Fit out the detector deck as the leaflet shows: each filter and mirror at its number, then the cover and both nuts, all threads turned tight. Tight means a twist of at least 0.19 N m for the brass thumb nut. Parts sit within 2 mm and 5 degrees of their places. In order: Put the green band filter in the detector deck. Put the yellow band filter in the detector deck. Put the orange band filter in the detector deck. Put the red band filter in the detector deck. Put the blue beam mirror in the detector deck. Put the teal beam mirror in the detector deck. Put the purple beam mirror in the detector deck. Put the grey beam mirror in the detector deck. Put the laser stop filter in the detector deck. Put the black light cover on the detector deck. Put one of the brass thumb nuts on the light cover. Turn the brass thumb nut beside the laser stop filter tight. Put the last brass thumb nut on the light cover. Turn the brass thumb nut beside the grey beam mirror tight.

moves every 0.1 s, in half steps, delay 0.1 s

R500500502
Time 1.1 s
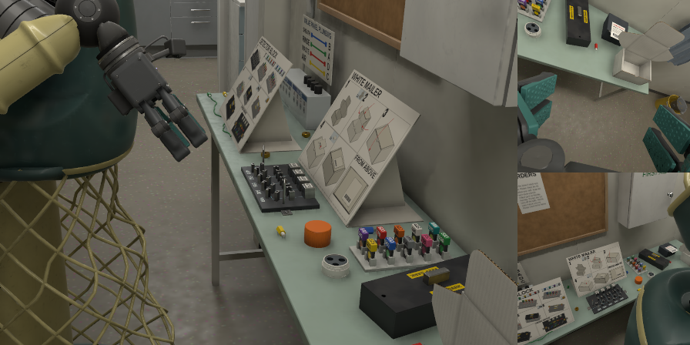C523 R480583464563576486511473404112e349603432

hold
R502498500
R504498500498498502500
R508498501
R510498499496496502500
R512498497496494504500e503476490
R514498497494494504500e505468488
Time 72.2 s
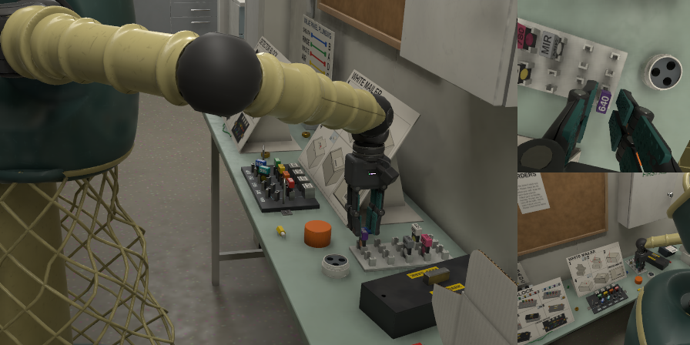C523 R559655548502600492402500479027e489557464

R500512500
R500506500
R500502500
R500500502500500500473
hold
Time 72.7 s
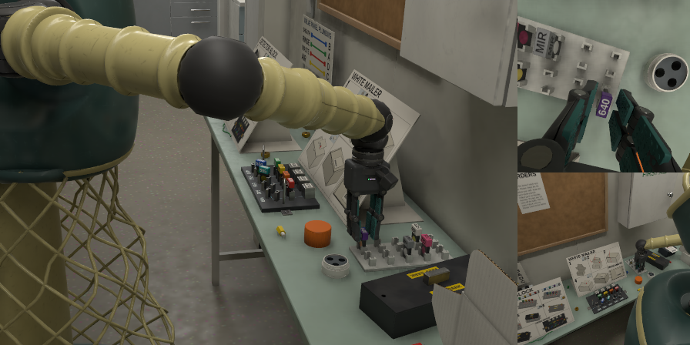C523 R559658548502600492402500479027e490559464

hold
hold
hold
hold
R500484500
R498470500
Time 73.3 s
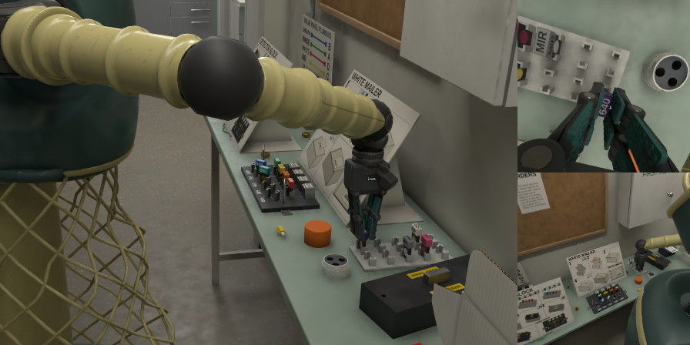C523 R559656549502600492402500479012e490558464

R496462508500498498500
R489462517500494498500
R475468541502488494500
R462474564502480492500
R451480577503476490500e511494515
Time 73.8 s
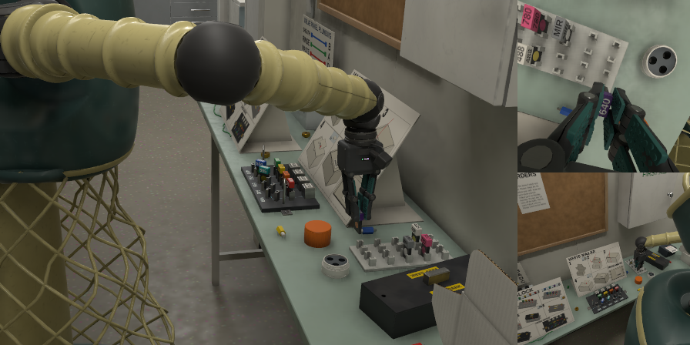C523 R555648555506600493404504472012e489553463

R447486583505474490500e511500513
R444490587504472492500
R444490587504472492500
R444490587502474494500
R444488587500474498500
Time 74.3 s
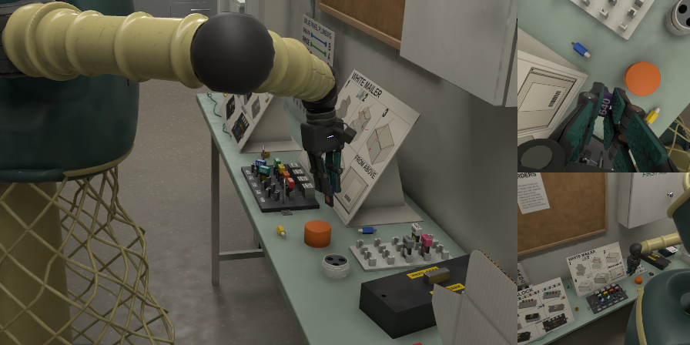C523 R539644580516599499416513447012e495551472

R444490587498474500500e537496554
R445492585498474502500
R441492582496474504500
R439492582494474506500
R437500582494474508500
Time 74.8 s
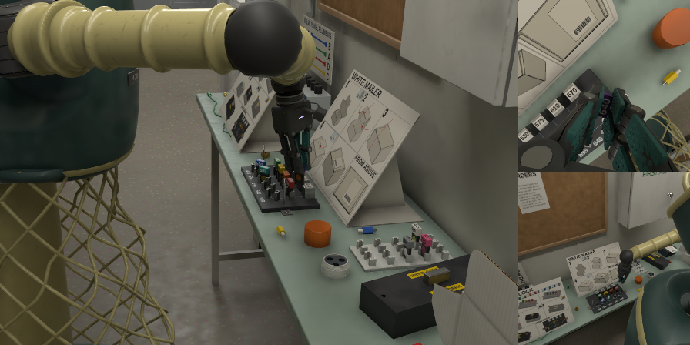C523 R523642604515599499432509427012e506548490

R437510576493476510500e537508582
R444518565493478512500e532518572
R455522551495482510500
R474524528498490506500
R489524511
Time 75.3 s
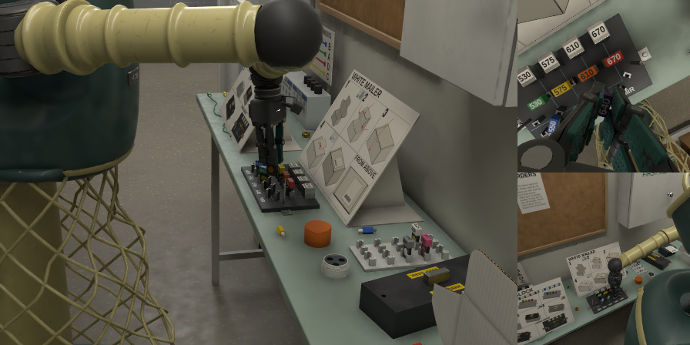C523 R510646619507600496446500416012e513551507

R498516502
hold
hold
hold
R502506500504500506500
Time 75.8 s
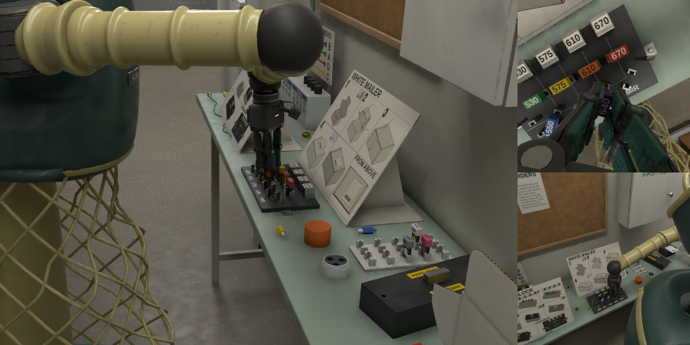C523 R510649620507600496446500416012e514553509

R504512500507498512500
R504512498507500510500
R502508498
R498504498
R496504496
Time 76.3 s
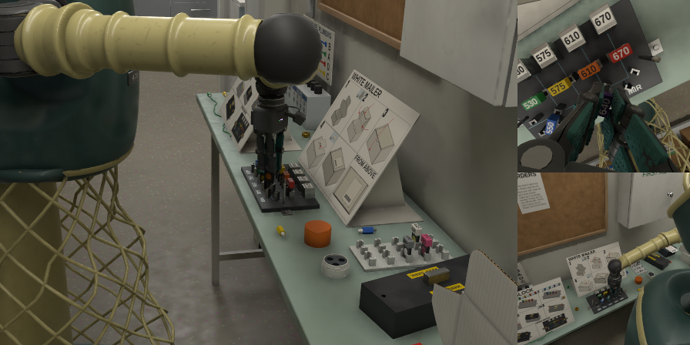C523 R510651620501600500446501416012e513557505

R498506496498500500500
R500506496496500498500
R500506500494500494500
R500504506495500492500
R498504504494500494500
